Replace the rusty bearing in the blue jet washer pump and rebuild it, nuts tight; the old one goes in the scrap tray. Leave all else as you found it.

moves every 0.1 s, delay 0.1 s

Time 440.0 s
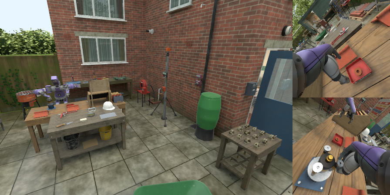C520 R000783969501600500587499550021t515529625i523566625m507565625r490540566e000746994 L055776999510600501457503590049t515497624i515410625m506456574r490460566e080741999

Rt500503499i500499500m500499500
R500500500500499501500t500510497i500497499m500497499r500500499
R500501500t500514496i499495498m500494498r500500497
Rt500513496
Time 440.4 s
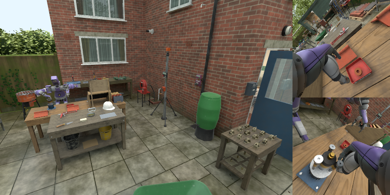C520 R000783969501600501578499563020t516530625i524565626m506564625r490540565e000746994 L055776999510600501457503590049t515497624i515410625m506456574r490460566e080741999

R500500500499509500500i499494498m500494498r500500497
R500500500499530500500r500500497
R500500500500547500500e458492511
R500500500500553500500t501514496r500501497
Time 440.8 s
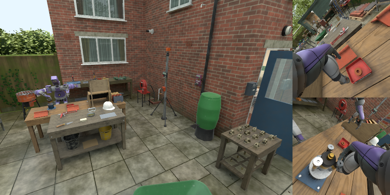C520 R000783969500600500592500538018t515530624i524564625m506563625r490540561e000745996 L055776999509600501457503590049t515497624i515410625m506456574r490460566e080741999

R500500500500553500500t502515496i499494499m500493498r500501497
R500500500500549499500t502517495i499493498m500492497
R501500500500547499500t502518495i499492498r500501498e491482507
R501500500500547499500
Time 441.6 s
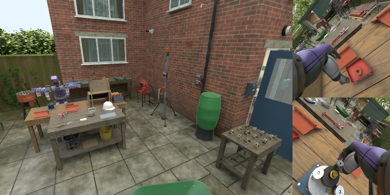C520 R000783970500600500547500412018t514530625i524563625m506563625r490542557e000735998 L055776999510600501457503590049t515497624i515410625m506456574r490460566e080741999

R500501498500558500500t504518494r500501499e551483493
R500500498500558501500e554484496
R500501499500558501500e556484500
R500501499501557501500e555478507
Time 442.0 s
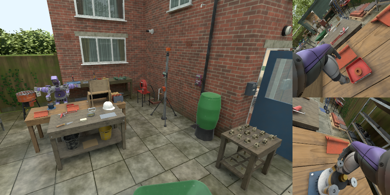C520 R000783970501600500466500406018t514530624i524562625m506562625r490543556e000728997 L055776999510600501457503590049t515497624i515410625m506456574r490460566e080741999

R500500499501558501500e554477512
R500500499500558501500t502511497i499497499m500496498e551483514
R499500499500557501500t500501500i500499500m500499500e544497510
R500500499501537501500t500499500i500501500m500501500
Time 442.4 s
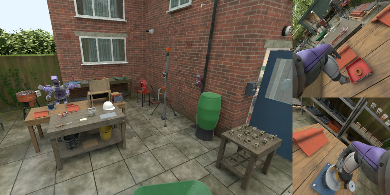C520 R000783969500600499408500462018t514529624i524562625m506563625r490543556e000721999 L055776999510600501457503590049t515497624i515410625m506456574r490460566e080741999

R500500499501493500500t501499500i500502500m500502500
R500500500501458500500t502499500i500503500m500502500e474486500
R499500501500445500500t501498500i500504500m500502500
R500500502500443500500t500497499m500504500
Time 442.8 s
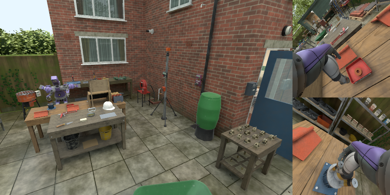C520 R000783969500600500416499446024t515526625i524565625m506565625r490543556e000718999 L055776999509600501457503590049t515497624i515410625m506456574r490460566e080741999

R500501501501443500500i500502500m500503500
R500500501501444500500i500501500r500500501e446515494
R500500501500444500500t500500501i500501500r500498505e443525494
R499500500500444500500t500501500i500501500r500497506
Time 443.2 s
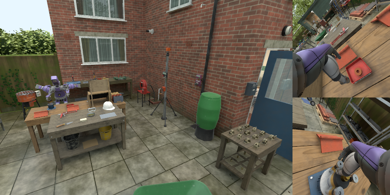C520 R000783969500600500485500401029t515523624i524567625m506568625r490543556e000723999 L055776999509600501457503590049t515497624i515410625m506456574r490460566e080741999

R500500500501445500500m500501500r500498507
R500500500501446499500i500501500r500499505e457518507
R499501500501450499500
R499501499500452499500r500500502
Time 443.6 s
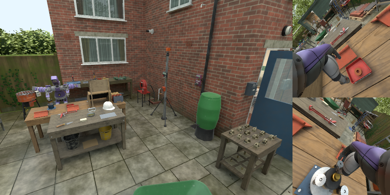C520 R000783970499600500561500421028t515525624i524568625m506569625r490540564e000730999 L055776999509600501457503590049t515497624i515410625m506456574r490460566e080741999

R500500499500454499500
R500500498501456499500
R500500499501453500500e509529490
R500501499500449500500
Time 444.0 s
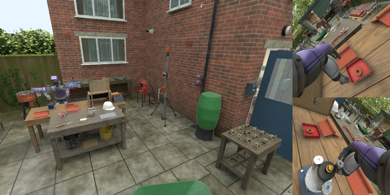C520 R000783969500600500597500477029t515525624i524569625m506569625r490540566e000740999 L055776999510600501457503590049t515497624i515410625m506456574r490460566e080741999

R500502500500446500500t500504500i500496500m500495500
R501500500500443500500
R501500500500454500500i500496500m500495500
R501500500500476500500t500503500i500496500m500495500
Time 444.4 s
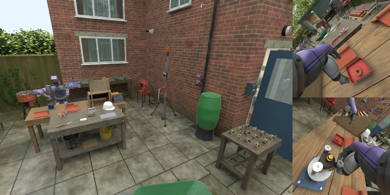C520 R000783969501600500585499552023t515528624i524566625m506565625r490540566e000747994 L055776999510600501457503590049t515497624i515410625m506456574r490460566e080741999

Rt500499500i500501500m500499500
R499500501t500505499i499498500m500498499
Rt501512497i499495499m500496498r500500497
Rt501511497
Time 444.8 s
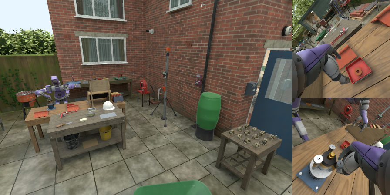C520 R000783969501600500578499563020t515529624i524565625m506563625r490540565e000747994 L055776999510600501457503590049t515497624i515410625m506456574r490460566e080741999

R500500500500511500500t501506499i499497499r500500497
R500500500500533500500t501507498r500500497e470494506
R499500500500548500500t501509498i499496499m500495498
R499500500500553500500t501511497i499495498r500500497
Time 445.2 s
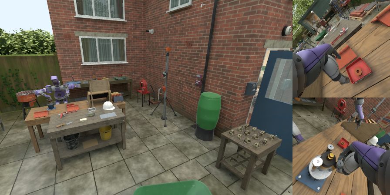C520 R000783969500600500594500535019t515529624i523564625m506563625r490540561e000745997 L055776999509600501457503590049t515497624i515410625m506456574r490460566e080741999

R500500500500551500500t501512497i499494498m500494497r500501497
R500500500500550500500t502514496i499493498m500492497e482482510
R500500500500548499500m500493497r500501498
R500500500500548499500r500501498
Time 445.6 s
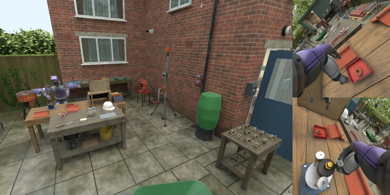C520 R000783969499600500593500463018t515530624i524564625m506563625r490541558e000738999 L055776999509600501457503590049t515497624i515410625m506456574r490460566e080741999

R500500500500549500500e513494496
R501500500500550500500
R501500499500555500500
R501500499500557500500e544484491
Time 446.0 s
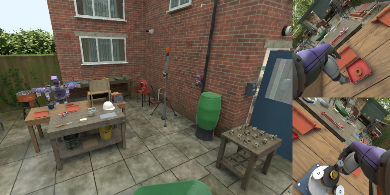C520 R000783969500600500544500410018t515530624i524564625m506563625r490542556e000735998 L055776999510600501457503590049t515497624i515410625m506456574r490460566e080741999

R501500499500557501500e551480494
R501500499500557501500
R501500499500557501500e555486500
R500500499500557501500e554476508
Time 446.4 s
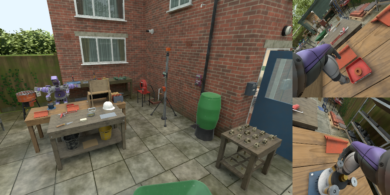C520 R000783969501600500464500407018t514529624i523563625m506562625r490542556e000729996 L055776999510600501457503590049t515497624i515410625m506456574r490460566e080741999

R500500499500557501500e553475513
R500500499500558501500t501508498i500498499m500497499e550483514
R500500499500557501500t500501500i500501500m500500501e543498510
R500499499500532500500t500499500m500501500
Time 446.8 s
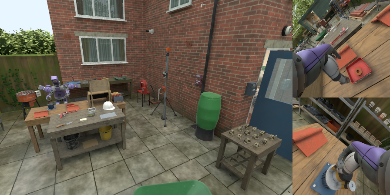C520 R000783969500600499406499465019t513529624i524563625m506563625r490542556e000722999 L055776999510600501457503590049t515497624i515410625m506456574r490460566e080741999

R500500499501487500500t501499500i500502500m500502499
R500500500501456500500t502498500i500503500m500502499
R500500501501445500500t502498500i500503500m500503500
R500500501501444500500
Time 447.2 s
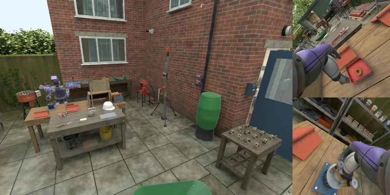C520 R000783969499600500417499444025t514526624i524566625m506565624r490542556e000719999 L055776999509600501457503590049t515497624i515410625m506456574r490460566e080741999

R500500501500444500500m500501500
R500500501500444499500i500501500m500502500r500499503e446514495
R500500501501444499500r500499505
R499501500500443500500i500501500r500498506
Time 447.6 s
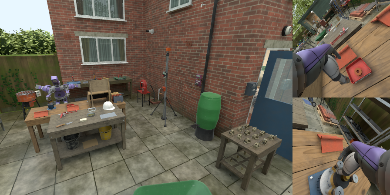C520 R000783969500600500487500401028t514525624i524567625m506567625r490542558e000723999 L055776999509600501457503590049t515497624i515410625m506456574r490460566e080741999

R500500500500444500500r500499506
R500500500501447500500i500501500
R499501499501451499500t500499500r500500503e470516506
R499501499501453499500
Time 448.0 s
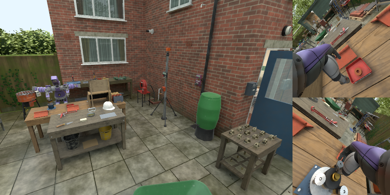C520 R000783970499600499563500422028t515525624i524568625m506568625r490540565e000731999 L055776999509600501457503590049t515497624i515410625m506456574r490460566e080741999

R500501499501455499500
R500501499500456499500
R500500499500453500500e510532489
R500500499500449500500
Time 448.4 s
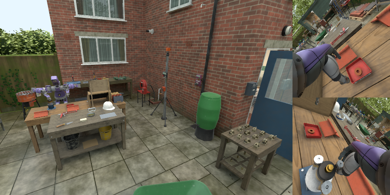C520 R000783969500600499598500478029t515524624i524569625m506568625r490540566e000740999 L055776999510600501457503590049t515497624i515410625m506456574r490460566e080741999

R500502499501446500500t500504500i500497500m500496500
R501500500500445500500
R501500501500456500500t500504500
R500500501500478500500t500504500i500497500m500496500e521497496
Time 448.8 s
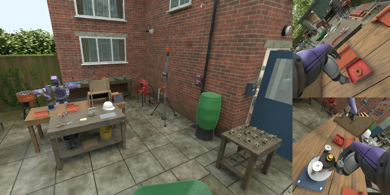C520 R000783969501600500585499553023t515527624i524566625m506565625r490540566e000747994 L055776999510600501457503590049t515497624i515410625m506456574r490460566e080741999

R500500500t500499500i500497500
Ri500497500m500501500
Rt500504499i499500500m500499499
Rt501512497i499497499m500496498r500500498
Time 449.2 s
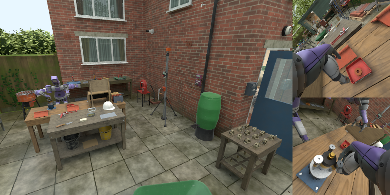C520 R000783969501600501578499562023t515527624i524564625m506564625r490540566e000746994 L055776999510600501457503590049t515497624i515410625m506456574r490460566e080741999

Rt501516496i499495498m500493498r500500497
R499500499t501511497m500495498
Rr500500497
Rr500500497
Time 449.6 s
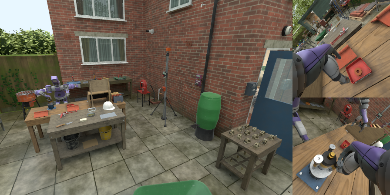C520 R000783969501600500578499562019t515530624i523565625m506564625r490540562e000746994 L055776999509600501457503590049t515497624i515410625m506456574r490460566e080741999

hold
Rt500510497m500494498r500501497
R500500500500504500500t500511497
R500500500500523500500i499494498r500501497
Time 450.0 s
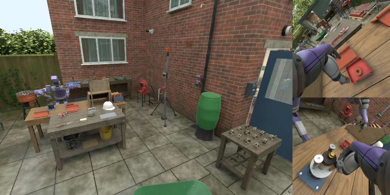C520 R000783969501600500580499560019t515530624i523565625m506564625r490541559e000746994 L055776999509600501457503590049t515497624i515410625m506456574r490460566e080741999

R499500500499543500500
R499500500499552500500t501512497i499494499r500501498
R500500500500552500500t502514496i499492498m499493497e467486513 Le500501500
R500500499500551499500m499492497r500501499
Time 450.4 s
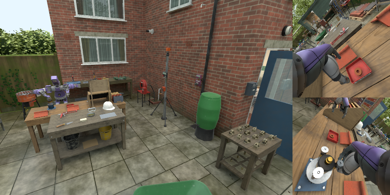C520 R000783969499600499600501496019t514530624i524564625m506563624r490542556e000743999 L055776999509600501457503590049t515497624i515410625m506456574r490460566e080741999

R500500500500549499500t502515496r500501499
R500500500500548499500m500494498
R501501499500549500500
R501500499500550500500e518492494
